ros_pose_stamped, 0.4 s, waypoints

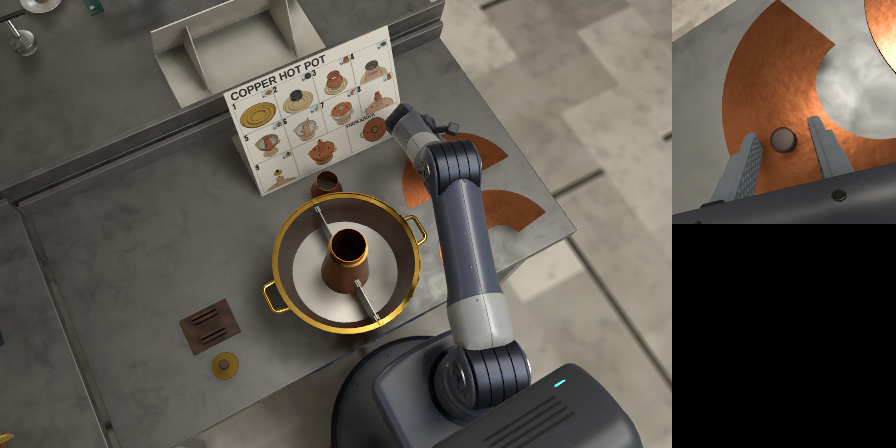R 595 -288 777, -16 -56 -81, -96 27 0, 44. Base. Camera 56 339 2195, 32 -19 -93, -45 -89 3
pose: {position: {x: 0.5954, y: -0.2885, z: 0.7767}, orientation: {x: 0.573, y: -0.759, z: 0.187, w: 0.245}}
gripper: {position: 0.0440}
base: {forward: 0.0000, left: 0.0000, turn_left: 0.000}

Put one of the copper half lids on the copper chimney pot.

pose: {position: {x: 0.5947, y: -0.2884, z: 0.7769}, orientation: {x: 0.573, y: -0.759, z: 0.186, w: 0.246}}
gripper: {position: 0.0003}
base: {forward: 0.0000, left: 0.0002, turn_left: 0.000}
